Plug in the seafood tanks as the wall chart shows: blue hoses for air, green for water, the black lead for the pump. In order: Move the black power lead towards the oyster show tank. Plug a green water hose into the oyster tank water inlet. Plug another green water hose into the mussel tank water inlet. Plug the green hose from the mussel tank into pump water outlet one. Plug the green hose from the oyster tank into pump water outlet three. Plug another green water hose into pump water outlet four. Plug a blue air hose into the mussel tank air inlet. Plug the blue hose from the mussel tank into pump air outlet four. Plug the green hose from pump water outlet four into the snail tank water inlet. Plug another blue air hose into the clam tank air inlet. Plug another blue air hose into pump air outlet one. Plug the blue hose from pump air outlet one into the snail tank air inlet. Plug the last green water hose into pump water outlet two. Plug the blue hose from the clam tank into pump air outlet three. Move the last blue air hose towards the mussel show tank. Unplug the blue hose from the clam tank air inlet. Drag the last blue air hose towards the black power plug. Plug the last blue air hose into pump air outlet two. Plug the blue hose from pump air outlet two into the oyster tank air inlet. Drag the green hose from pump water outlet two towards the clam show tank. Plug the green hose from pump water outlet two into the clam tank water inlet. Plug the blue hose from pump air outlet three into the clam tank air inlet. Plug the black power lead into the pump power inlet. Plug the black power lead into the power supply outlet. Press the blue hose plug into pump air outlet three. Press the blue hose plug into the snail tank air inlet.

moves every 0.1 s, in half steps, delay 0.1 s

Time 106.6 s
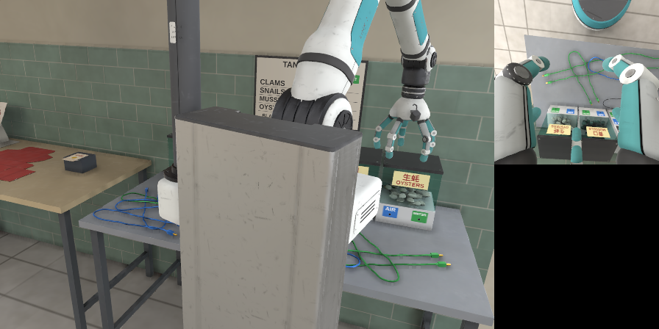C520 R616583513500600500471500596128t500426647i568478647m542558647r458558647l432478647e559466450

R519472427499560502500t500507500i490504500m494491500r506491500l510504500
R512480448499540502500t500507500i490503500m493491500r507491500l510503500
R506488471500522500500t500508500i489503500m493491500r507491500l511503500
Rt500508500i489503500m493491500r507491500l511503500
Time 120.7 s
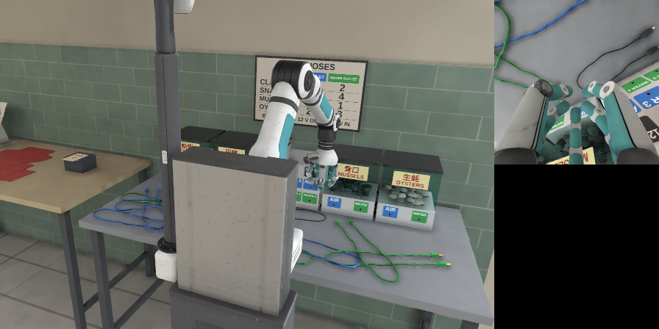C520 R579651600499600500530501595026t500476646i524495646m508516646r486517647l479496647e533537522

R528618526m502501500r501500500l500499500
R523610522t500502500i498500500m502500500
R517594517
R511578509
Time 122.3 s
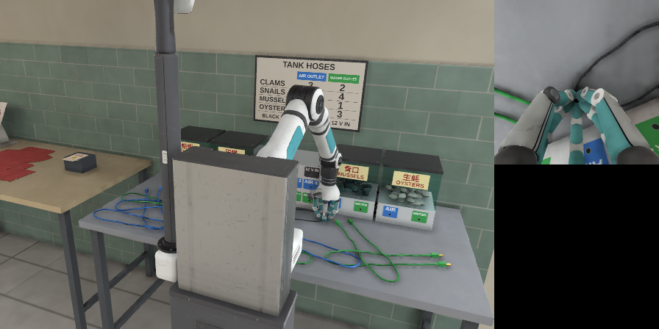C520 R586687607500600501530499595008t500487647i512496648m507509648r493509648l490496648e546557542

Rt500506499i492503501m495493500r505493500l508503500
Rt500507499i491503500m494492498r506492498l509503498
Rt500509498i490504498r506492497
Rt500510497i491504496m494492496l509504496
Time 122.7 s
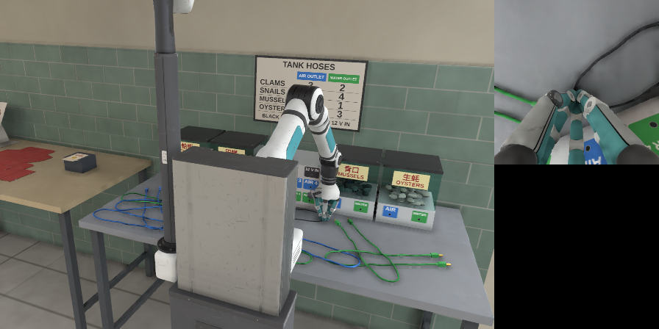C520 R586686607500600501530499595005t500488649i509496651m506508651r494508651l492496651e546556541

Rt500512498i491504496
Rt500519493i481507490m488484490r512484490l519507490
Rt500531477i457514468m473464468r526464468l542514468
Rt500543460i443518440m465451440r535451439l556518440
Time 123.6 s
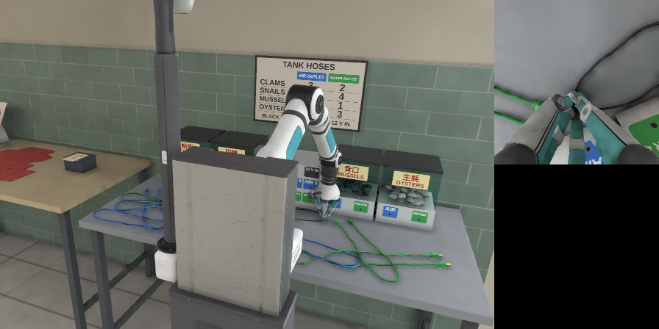C520 R586686607500600501530499595001t500491649i505499650m504507651r495507651l495499650e546556541

R495486496
R495472493m465450432l555517434
R494460492
R495462493
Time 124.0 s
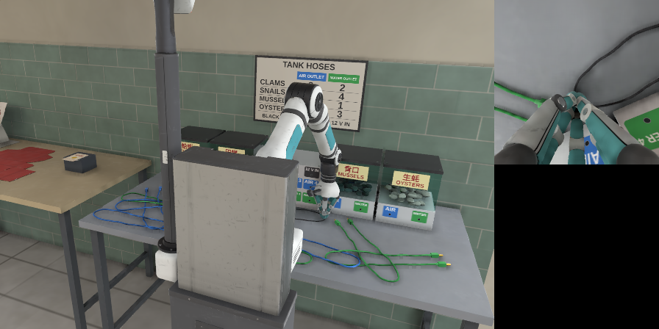C520 R585682607500600500530500595001t500492649i505499650m504507651r495508651l495499650e545554540

R497470495
R500484497t500522485i469509479m480471478r521471477l531509479
hold
Rt500522485i471509480m480472479r521472478l529509480
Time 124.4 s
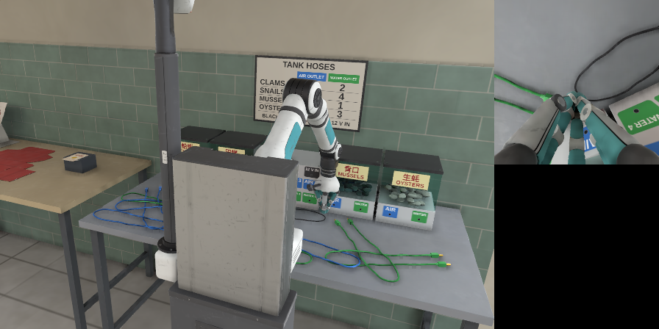C520 R584677606500600501530500595002t500491649i506498650m504508651r495508651l494498650e543551537

R500498497t500522485i471510480m479472479r521472479
Rt500520486i474509482m480475481r518474481l526509482
Rt500519487i476509483m481476482r517475482l524509483
R491496492500490500500t500512490i484507488m485483487r512482487l516507488
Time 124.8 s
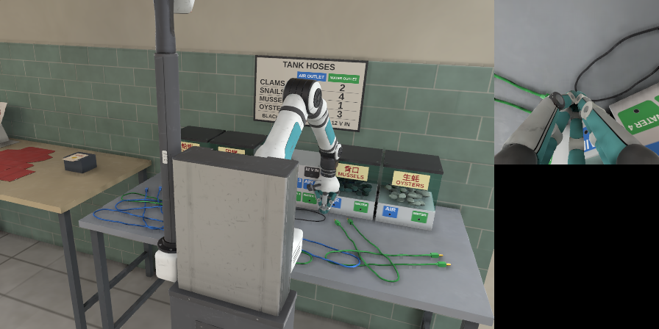C520 R584677606499600500530500595002t500489649i507497651m504507651r494507651l493497651e543551537

R476494485500476500500t500495496i505501496m498500496r499500495l495501496
R455488476501456498500t500480498i524495498m509516497r488515496l476495498
R436482470501436498500t500479499i526495497m512519496r484521498l473494497
R421482479500422500500t500484500i521495499r489515498l478495499
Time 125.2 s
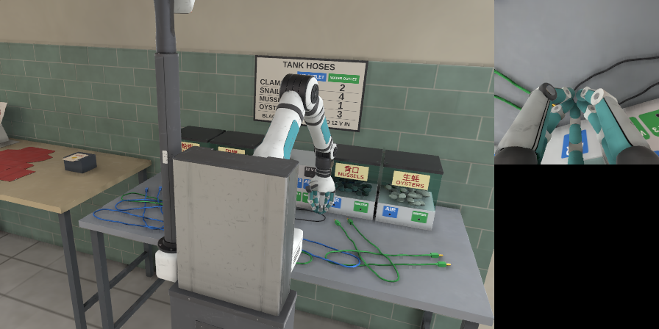C520 R577675602500600501505499600019t500477646i518495648m505511648r488513648l483495648e540548535

R413486495500416500500t500494500i510497499m508510500l490497499
R409490512500414500500t500499500i503498500r500502498
R407492527500414500500t500501500i500499500m503502500r501501499l500499500
R408498538500414500500i499500500m502501500l501500500
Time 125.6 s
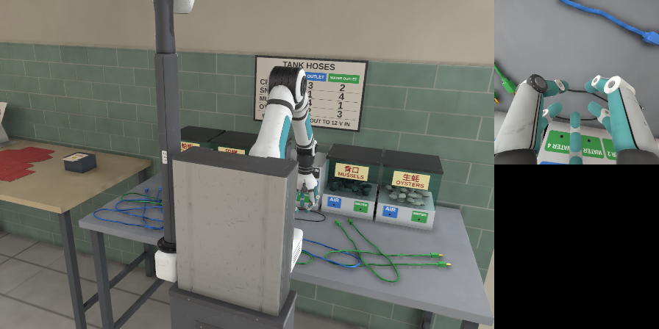C520 R558673603500600501445499583047t500467646i532491647m515525647r480524647l468491647e531542532

R412504543500414500500
R420510545499416502500t500501500i499500500m501500500r501500500l501500500
R427512546499422502500i499500500l501500500
R445510538502440501500i499500500l501500500
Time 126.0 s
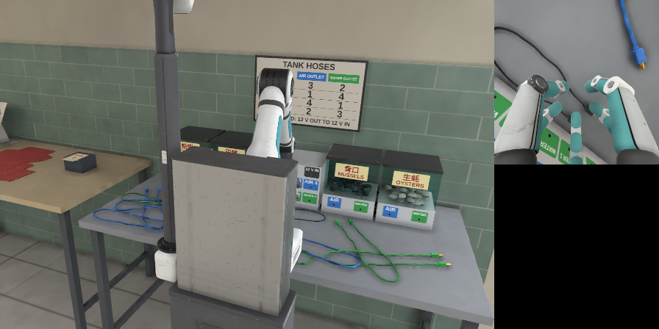C520 R539674613500600500406500533047t500468646i531491647m517525647r481525647l469490646e523544537

R464506524502460501500l501500500
R484502510502480501500t500501500i499500500m501500500r501500500l502500500
R496500502
R500498497l501500500
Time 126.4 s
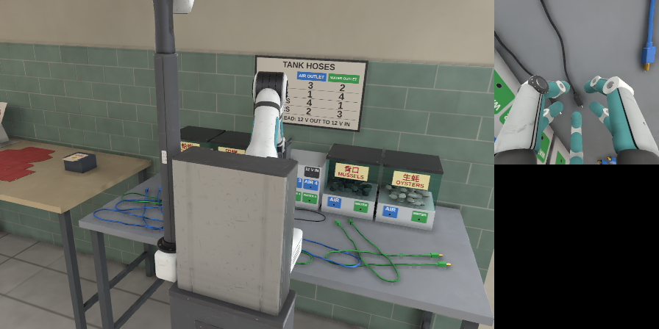C520 R532676618500600500400500508046t500469646i530491647m517525647r481525646l470491646e520547541

hold
R501498498i499500500m499499500l501500500
R499510504500496500500
R494524513500492500500t500505498i492502497m495493497r505494497l507502497
R493538518500490500500t500502500i498501500m499498500r501498500l502501500
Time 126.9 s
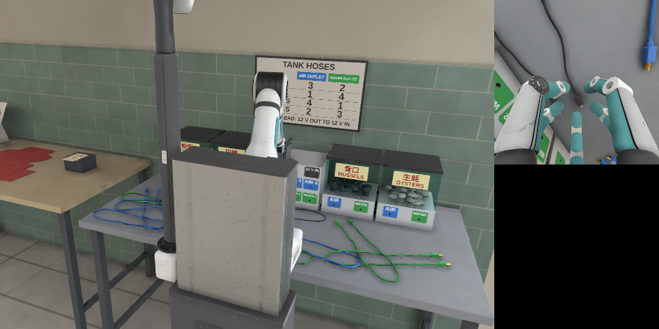C520 R532677619500600500400500507045t500469646i529491647m518524647r482525646l471491646e520548542

R494546516500490500500t500502500i496501499m498496499r502497499l504501499
R496540507t500507498i490503496m494491496r506492496l510503496
R500524503t500500501i501500501m501501501r500501501l499500501
R501510498m502504502r498503502l496499502
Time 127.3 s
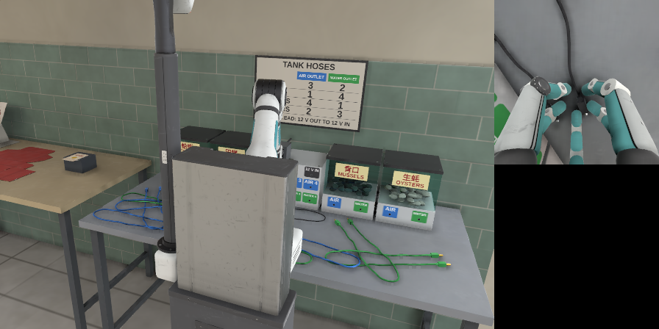C520 R531686622500600500400500501034t500474645i523492645m514519645r485520645l477492645e520554548

Rm503507503r497506503l494498503
Rt500500501i500500501m501503501r500501501l500500501
Rt500504501i495501501r503496501l505501501
Rt500508501i492502501r505493501l508503501
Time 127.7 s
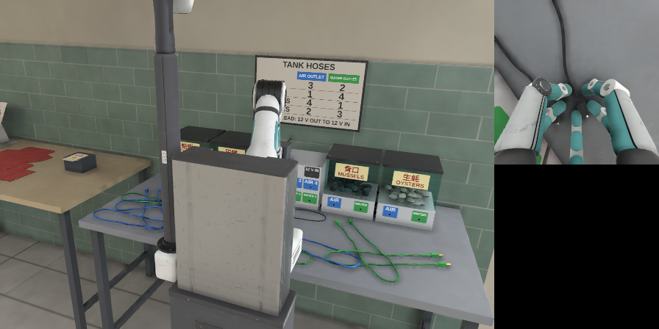C520 R531687623500600500400500501036t500474646i525492646m515521646r484522646l475492646e520554549

Rt500510500i490503500r507491500l510503500
R501504496500500500500t500507500r506492500l508503500
Rt500506497i492503496m493491497r505493496l508503496
Rt500511493i484505490m487482491r510487490l516505490
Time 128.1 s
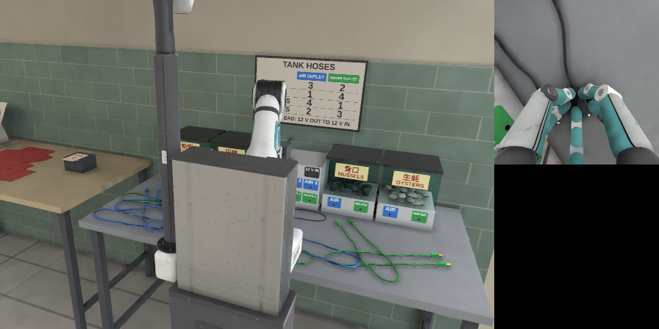C520 R531687623500600500400500501025t500484647i516495647m516522647r489514647l484495647e520554549

R502504494t500516490i478507485m483477486r514482485l520507485
Rt500513492i480506487m485482488r514485487l516505489
Rt500511494i482505489r515487489l512504492
hold
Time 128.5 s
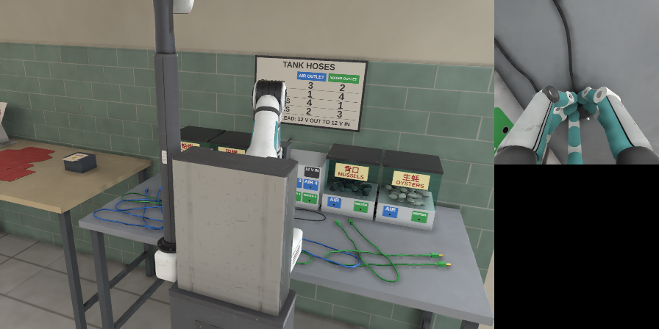C520 R531687622500600500400500501012t500489643i511498644m512510643r487508644l495498640e520554549

Rm487489491
Rr516488488
R500498497
R500494497
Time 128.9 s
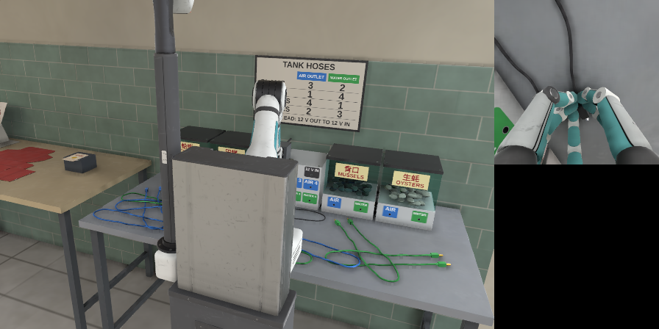C520 R531687622500600500400500501011t500489644i511498644m512510644r488507644l495498640e520554549

R500486494
R500474494
R500460494
R498448493
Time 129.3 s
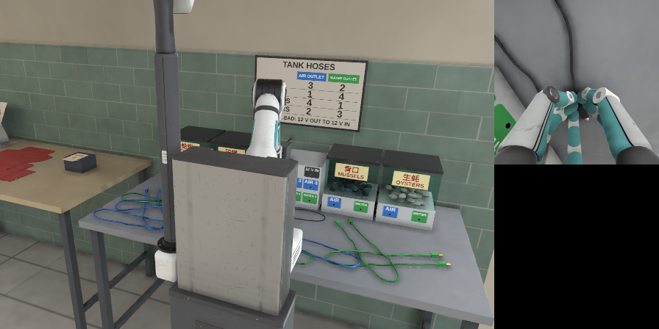C520 R530685622500600500400500501011t500489644i511498644m512510644r488508644l495498640e520553547

R498436493
R496422492
R495410491
R496396489
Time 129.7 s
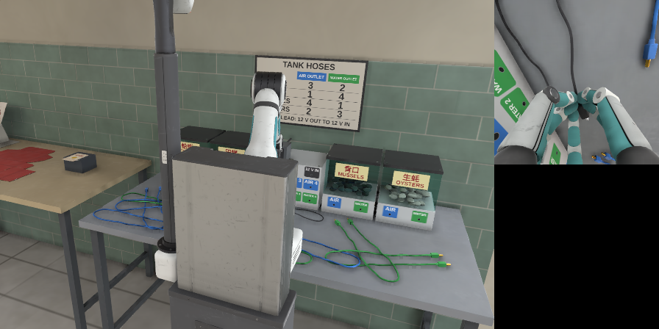C520 R530674621500600500400500501011t500489644i511498644m512510644r488508644l495498640e518546540

R496384489
R493372489500500500500
R493364489504500498500
R495358488511500499500
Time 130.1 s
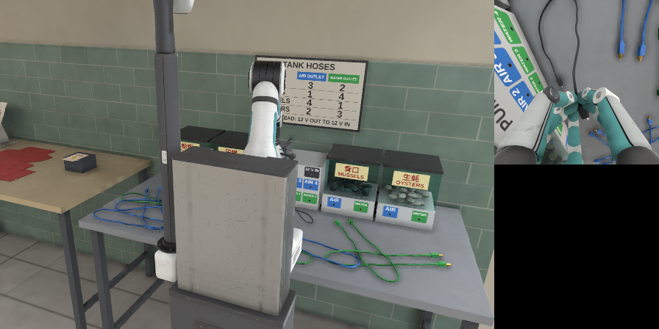C520 R528647619500600501400500501011t500489644i511498644m512510644r488508644l495498640e516537528

R495356488517500499500
R496356489520502498500
R498356490521502497500
R499356492520502498500t500511493
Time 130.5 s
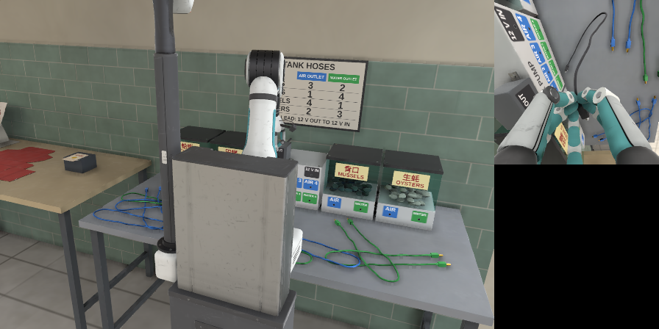C520 R527615617502599513400502502011t500489644i511498644m512510644r488508644l495498640e514529511

R503360490520504498500
R510366488520504498500
R517374483518504497500
R526386478515504497500
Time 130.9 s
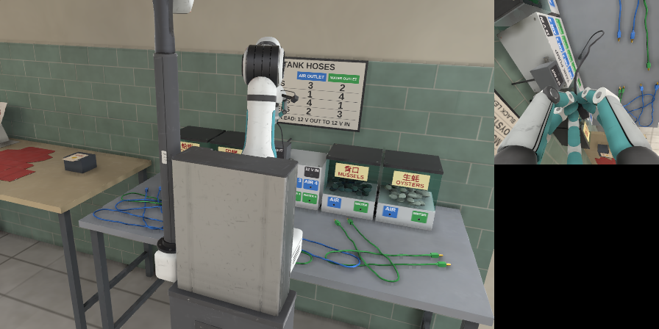C520 R528585616504596528400503504011t500489644i511498644m512510644r488508644l495498640e512526497

R537400471514506496500
R548412465511506496500
R559424458509506495500
R570438451508506494500
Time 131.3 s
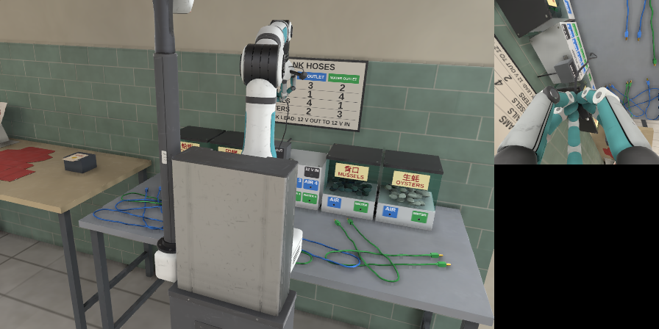C520 R535562610508592538401505509011t500489644i511498644m512510644r488508644l495498640e511525489

R579450446506506492500
R588462438504508493500
R595474431501508490500
R600484424498508490500
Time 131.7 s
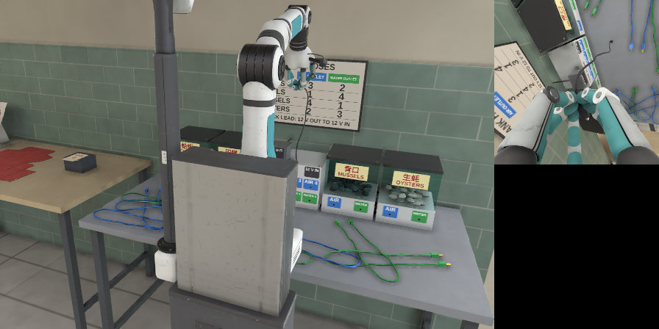C520 R552551599514590542401509514011t500489644i511498644m512510644r488508644l495498640e509525482

R602490419496508489500
R600494414495510491500
R596496411495510491500
R591496407493508489500
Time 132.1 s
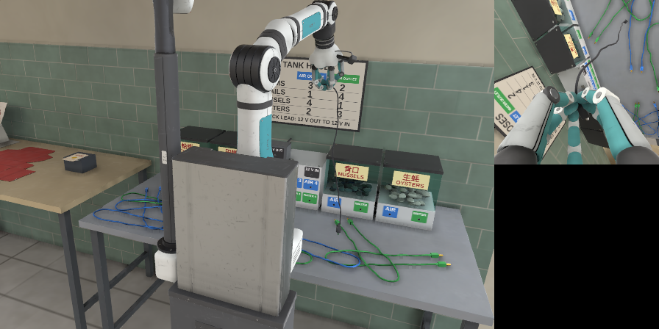C520 R574548581523589539403516519011t500489644i511498644m512510644r488508644l495498640e506526477

R586498400492508491500
R582498396492510491500
R579500394491510489500
R574500393489508491500
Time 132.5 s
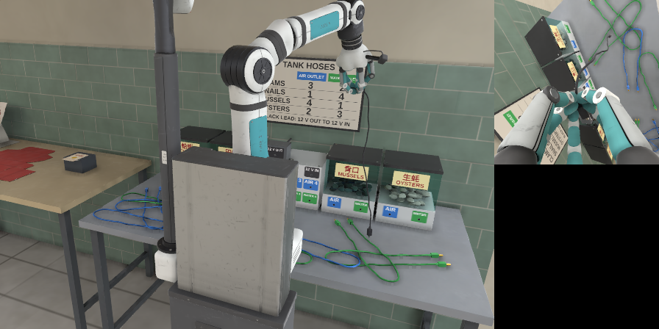C520 R593548560531589534406523524011t500489644i511498644m512510644r488508644l495498640e501526476

R570500392488508493500
R563500394490508494500
R558502400490508494500
R552502410490508494500
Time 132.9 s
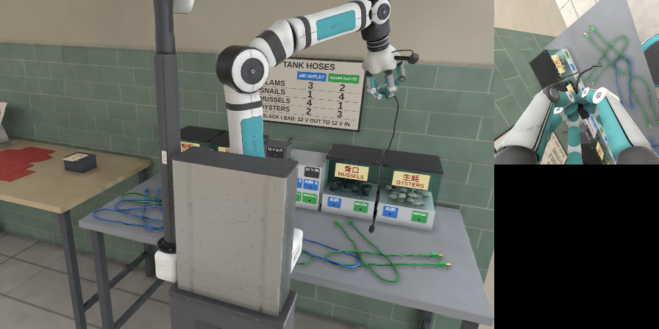C520 R608548536537589526409530528011t500489644i511498644m512510644r488508644l495498640e498526478

R546502421491508495500
R538502433493506496500
R533500445493504496500
R527500455494504498500
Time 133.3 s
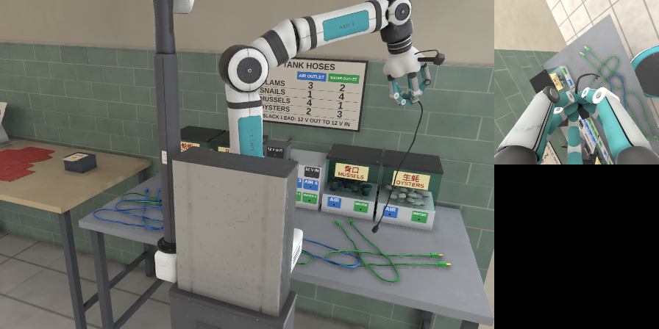C520 R617548518541589519411535530011t500489644i511498644m512510644r488508644l495498640e499526481

R521500465
R513500475497502497500
R508500484
R504500493
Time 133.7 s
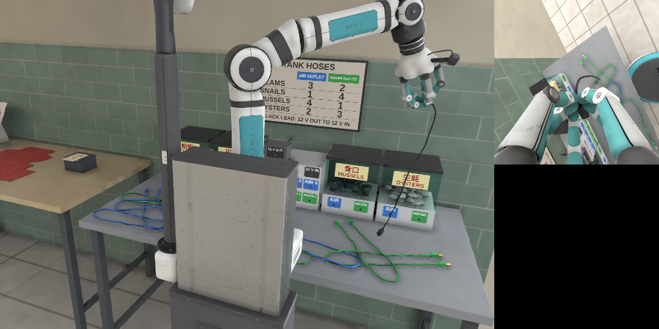C520 R622548510543589515412537531011t500489644i511498644m512510644r488508644l495498640e501526482

hold
hold
hold
hold
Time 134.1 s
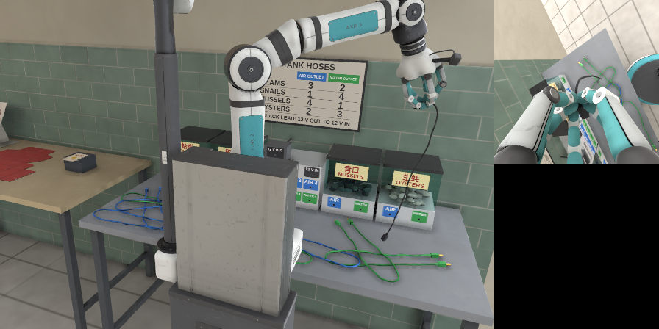C520 R623548509543589515413537531011t500489644i511498644m512510644r488508644l495498640e501526482

R500500503
hold
hold
hold
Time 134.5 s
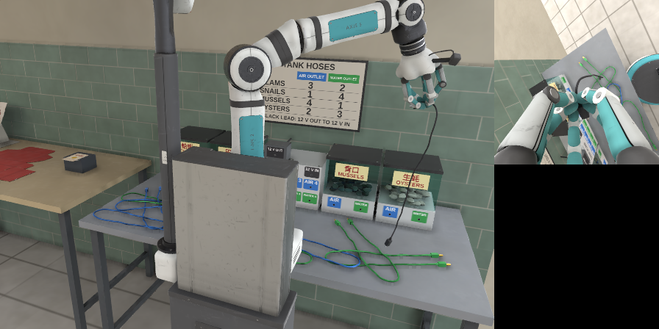C520 R623548510543589515413537531011t500489644i511498644m512510644r488508644l495498640e501526482

hold
hold
R500500500
hold
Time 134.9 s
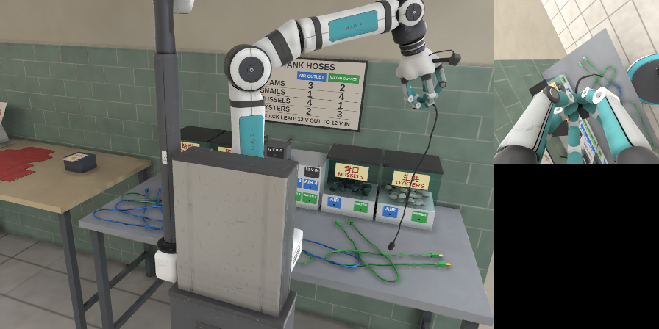C520 R623548510543589515413537531011t500489644i511498644m512510644r488508644l495498640e501526482

hold
hold
hold
hold
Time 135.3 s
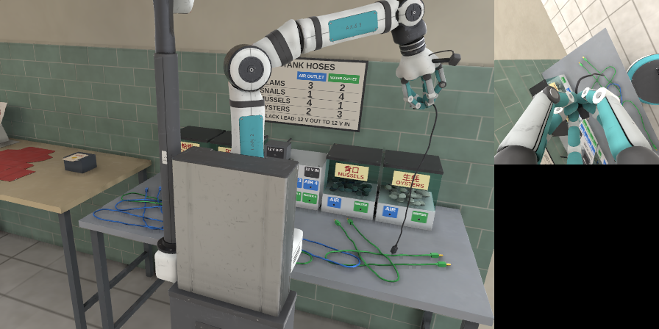C520 R623548510543589515413537531011t500489644i511498644m512510644r488508644l495498640e501526482

hold
hold
hold
hold
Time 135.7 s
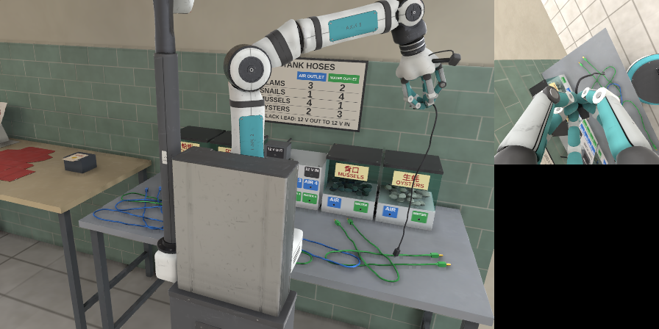C520 R623548510543589515413537531011t500489644i511498644m512510644r488508644l495498640e501526482

hold
hold
hold
hold
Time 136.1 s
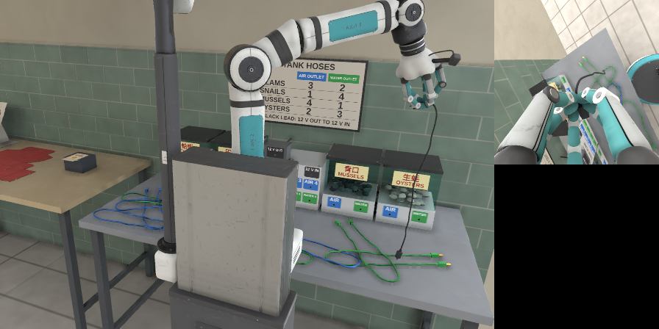C520 R623548510543589515413537531011t500489644i511498644m512510644r488508644l495498640e501526482

hold
hold
hold
hold
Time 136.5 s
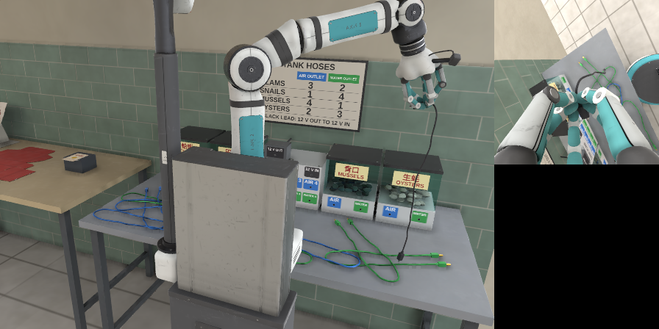C520 R623548510543589515413537531011t500489644i511498644m512510644r488508644l495498640e501526482

hold
hold
hold
hold
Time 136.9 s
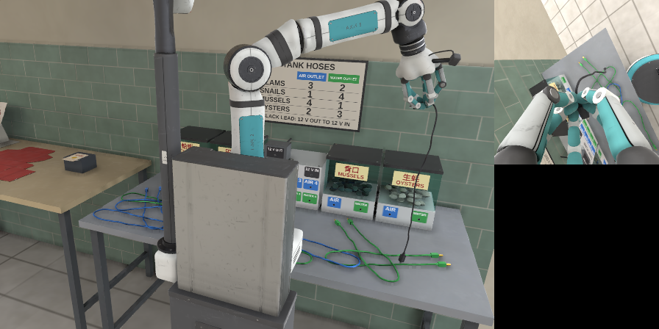C520 R623548510543589515413537531011t500489644i511498644m512510644r488508644l495498640e501526482

hold
hold
hold
hold
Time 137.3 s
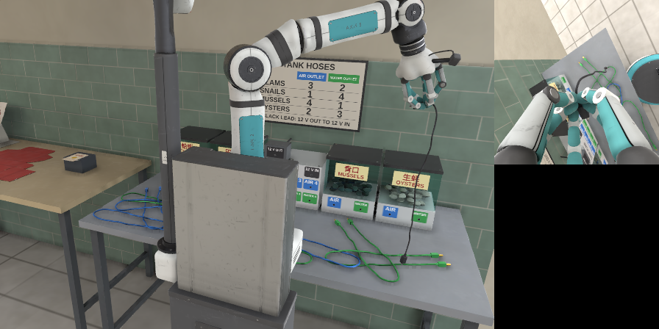C520 R623548510543589515413537531011t500489644i511498644m512510644r488508644l495498640e501526482

hold
hold
hold
hold
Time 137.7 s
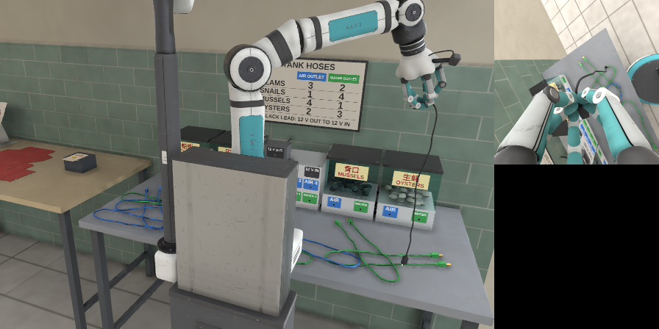C520 R623548510543589515413537531011t500489644i511498644m512510644r488508644l495498640e501526482

hold
hold
hold
hold
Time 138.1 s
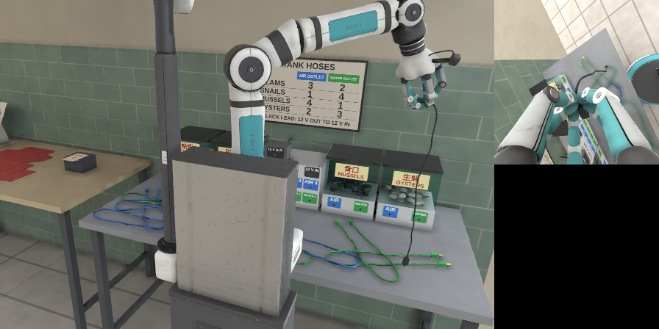C520 R623548510543589515413537531011t500489644i511498644m512510644r488508644l495498640e501526482

hold
hold
hold
hold
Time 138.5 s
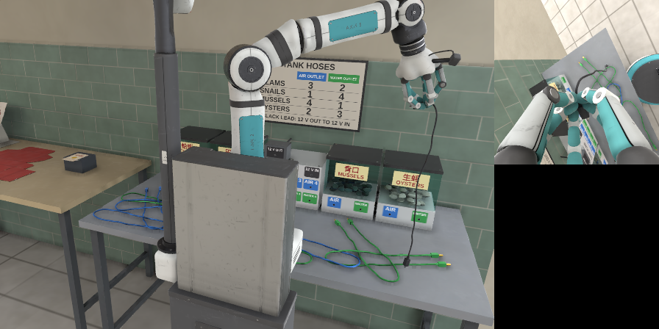C520 R623548510543589515413537531011t500489644i511498644m512510644r488508644l495498640e501526482

hold
hold
R501500498
R504504493499500502500
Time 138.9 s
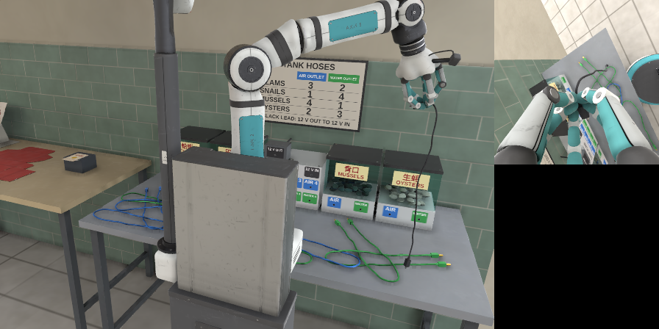C520 R623548510543589515413537531011t500489644i511498644m512510644r488508644l495498640e501526482

R507512485
R513522475496502502500
R518534466495502503500
R525546464493500505500
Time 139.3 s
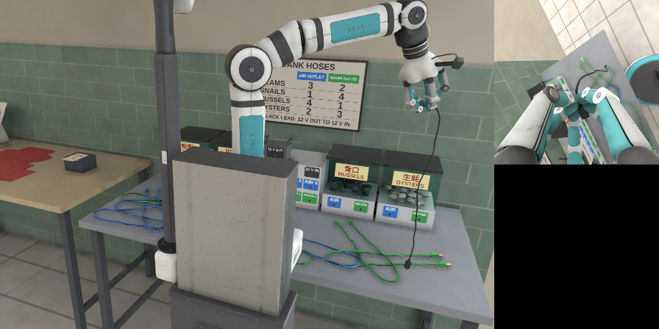C520 R624551507542590513412537531011t500489644i511498644m512510644r488508644l495498640e502526483

R530554465494500508500
R537562471495502509500
R548570477495502509500
R560576478494502510500
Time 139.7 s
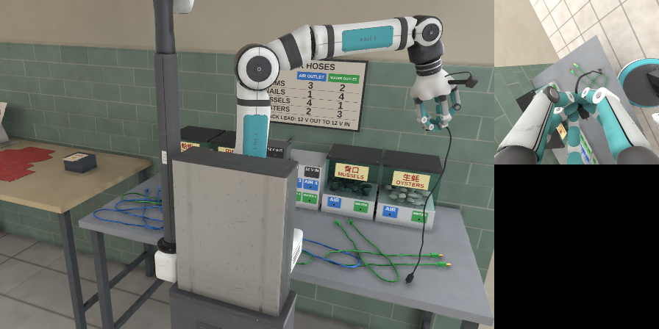C520 R630563499537592509411533530011t500489644i511498644m512510644r488508644l495498640e508525484

R572580479494502510500
R582582477495502512500
R584582474497502510500
R587582474497504510500
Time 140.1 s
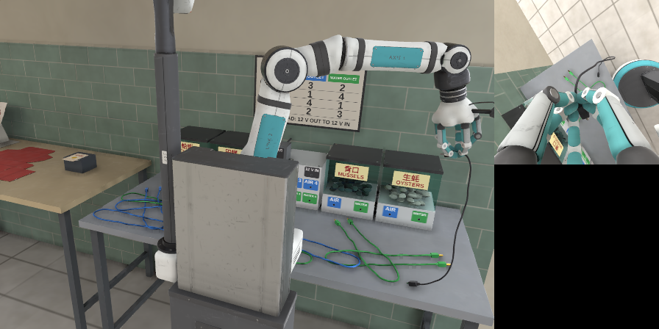C520 R645581494529596505408526530011t500489644i511498644m512510644r488508644l495498640e526527485

R585582477497504510500
R581586487498502512500
R575588500498502512500
R566588521498502512500
